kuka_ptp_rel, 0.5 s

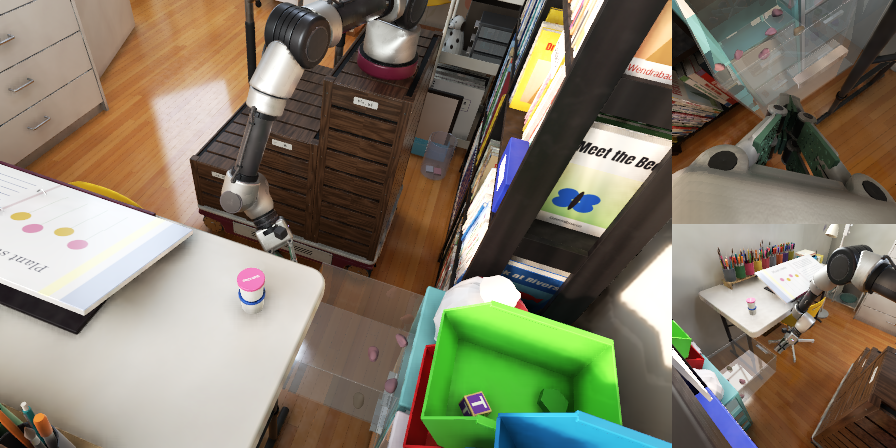R joints 107 81 73 71 48 67, 229 -690 555, 64 -29 -71, -68 -64 -36, 0. Camera 473 -1341 1492, -16 67 -73, 94 33 9

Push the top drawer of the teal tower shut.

PTP_REL {A1 -1.26, A2 1.09, A3 -0.45, A4 1.56, A5 -0.69, A6 -0.65}
